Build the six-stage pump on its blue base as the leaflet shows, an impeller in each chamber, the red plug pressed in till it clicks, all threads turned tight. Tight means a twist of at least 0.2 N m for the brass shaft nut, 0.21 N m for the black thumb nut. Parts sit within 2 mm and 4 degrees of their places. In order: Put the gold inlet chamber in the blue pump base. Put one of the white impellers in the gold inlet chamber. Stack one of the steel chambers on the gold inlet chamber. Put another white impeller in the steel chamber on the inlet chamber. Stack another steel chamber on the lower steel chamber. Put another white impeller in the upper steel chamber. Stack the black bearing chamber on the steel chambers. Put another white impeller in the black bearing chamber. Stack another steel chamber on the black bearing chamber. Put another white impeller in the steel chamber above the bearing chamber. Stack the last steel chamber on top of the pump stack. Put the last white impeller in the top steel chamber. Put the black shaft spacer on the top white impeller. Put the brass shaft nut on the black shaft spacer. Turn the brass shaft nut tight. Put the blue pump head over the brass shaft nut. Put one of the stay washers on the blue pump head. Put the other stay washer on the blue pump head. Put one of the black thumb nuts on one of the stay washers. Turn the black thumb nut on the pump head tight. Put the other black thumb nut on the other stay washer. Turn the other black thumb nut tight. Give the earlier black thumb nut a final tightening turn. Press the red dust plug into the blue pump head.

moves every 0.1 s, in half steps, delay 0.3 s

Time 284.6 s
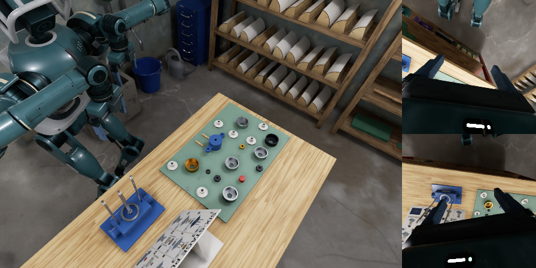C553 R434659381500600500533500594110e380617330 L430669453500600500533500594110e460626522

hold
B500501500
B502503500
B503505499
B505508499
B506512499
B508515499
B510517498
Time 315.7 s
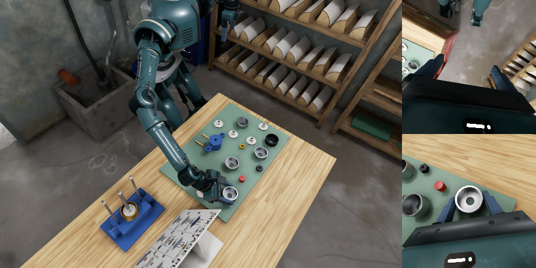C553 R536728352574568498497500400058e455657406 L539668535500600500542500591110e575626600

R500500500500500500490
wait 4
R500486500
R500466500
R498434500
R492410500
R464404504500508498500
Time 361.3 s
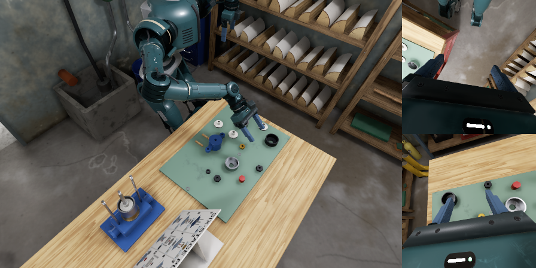C553 R568704408558567453437499422073e471641408 L539669535500600500542500591110e575626600

R525534510
R502522500
R498510498
Re500494500
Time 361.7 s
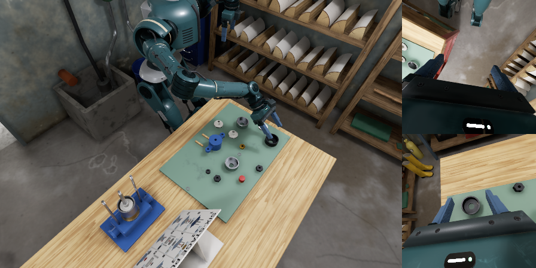C553 R588712416558567453437499422073e493646416 L539669535500600500542500591110e575626600

hold
hold
R500502500
hold
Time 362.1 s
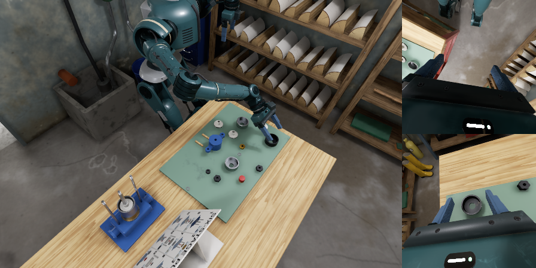C553 R588715416558567453437500422073e493646416 L539668535500600500542500591110e575626600

hold
hold
R500516500
R502532502
R502544502
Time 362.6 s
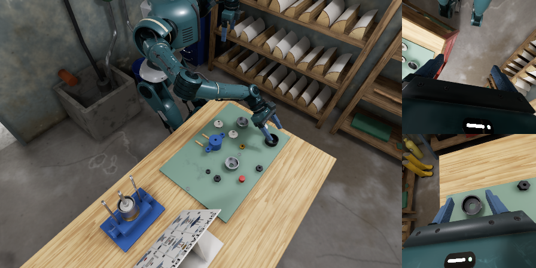C553 R588714416558567453437500422073e493646416 L539669535500600500542500591110e575626600

R502546500
R500544502
R500534502
R500518500
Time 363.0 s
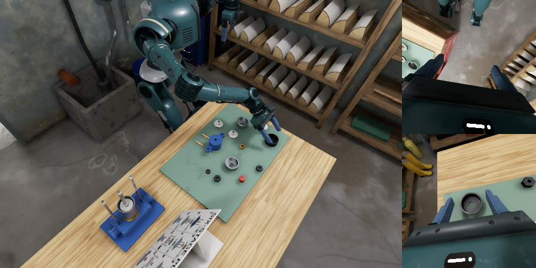C553 R588721416558567453437499422073e495651417 L539669535500600500542500591110e575626600

R500508498500500500460
R500502500500500500460
R500500500500500500460
R500500500500500500460
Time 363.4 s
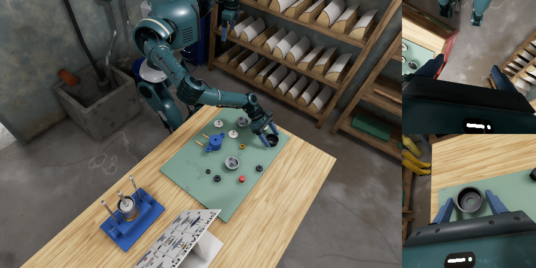C553 R588727416558567453437500422073e496654418 L539668535500600500542500591110e575626600

R500500500500500500490
R500500500500500500490
R500500500500500502490
hold
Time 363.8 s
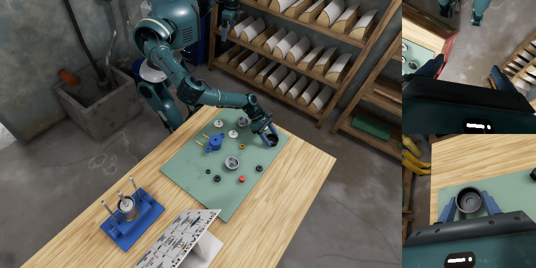C553 R588728416558567453437500422057e496654418 L539669535500600500542500591110e575626600

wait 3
R500484500e498486498
R500464500e493472494
R498430500e486458491 Le500500502
R489406495e474446486
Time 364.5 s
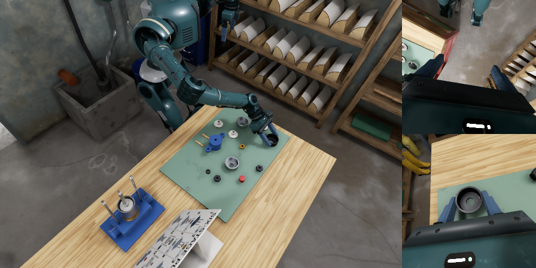C553 R588728416557567453437499422057e496653418 L539669535500600500542500591110e575626600

R457408482
R421426468
R396446459
R387460457
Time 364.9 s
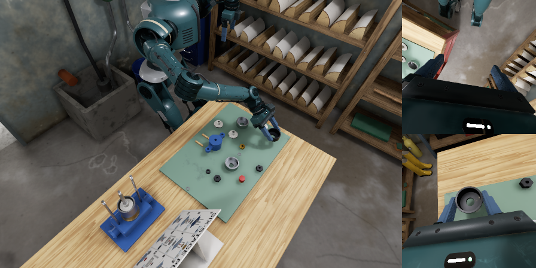C553 R586712416557567453437499422057e489643414 L539668535500600500542500591110e575626600

R383466456
R383466454e359506489
R381466453e350516502
R383466456
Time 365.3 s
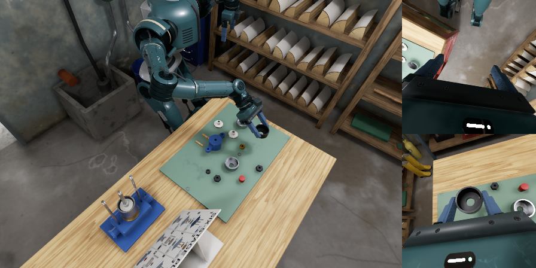C553 R564701407558567453438499422057e463641407 L539669535500600500542500591110e575626600

R381466453
R383466454
R381466453
R381466453
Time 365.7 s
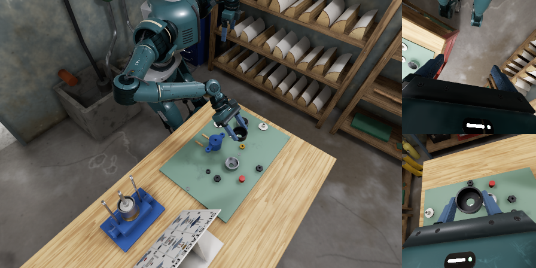C553 R542695399558567454437500422057e439645408 L539668535500600500542500591110e575626600

R381466453
R382466451
R380466451
R379466453
